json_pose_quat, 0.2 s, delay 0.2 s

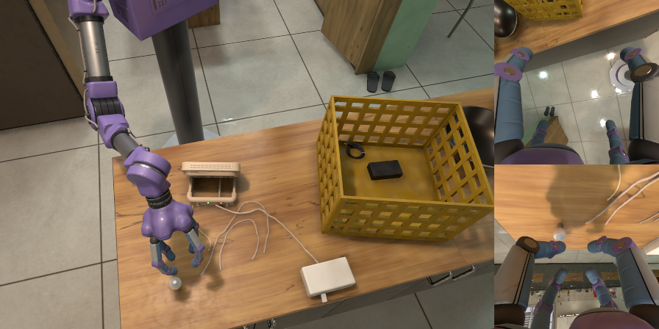R 769 -490 980, 54 -17 -83, 79 43 43, 62, tips 0 -41 179, 41 0 179, 0 40 179, -40 0 179. L 349 361 1334, 36 -4 -93, 3 -100 5, 195, tips 0 110 179, 110 0 179, 0 -110 179, -110 0 179. Camera 1082 -556 1902, -39 36 -85, 66 75 2
{"right": {"position": [0.769, -0.490, 0.980], "rotation": [0.283, 0.527, 0.797, 0.083], "gripper": 0.062, "thumb": [0.000, -0.041, 0.179], "index": [0.041, 0.000, 0.179], "middle": [0.000, 0.040, 0.179], "ring": [-0.040, 0.000, 0.179]}, "left": {"position": [0.349, 0.361, 1.334], "rotation": [0.022, 0.983, 0.019, 0.182], "gripper": 0.195, "thumb": [0.000, 0.110, 0.179], "index": [0.110, 0.000, 0.179], "middle": [0.000, -0.110, 0.179], "ring": [-0.110, 0.000, 0.179]}}

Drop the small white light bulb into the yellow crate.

{"right": {"position": [0.755, -0.522, 0.950], "rotation": [0.291, 0.519, 0.801, 0.065], "gripper": 0.061, "index": [0.041, 0.000, 0.178], "middle": [0.000, 0.041, 0.178]}, "left": {"rotation": [0.021, 0.983, 0.019, 0.181]}}
